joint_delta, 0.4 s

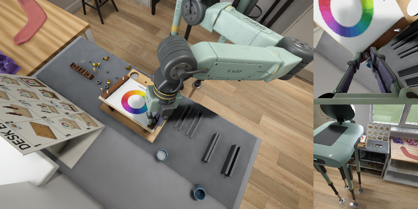R joints -74 97 72 118 86 92 86, 683 105 911, 26 1 -97, -73 66 -19, 23. Torso joints 591. Base. Camera 804 170 1375, -34 -18 -92, -57 82 5

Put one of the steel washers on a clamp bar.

R500510484498484509499499 B500500500
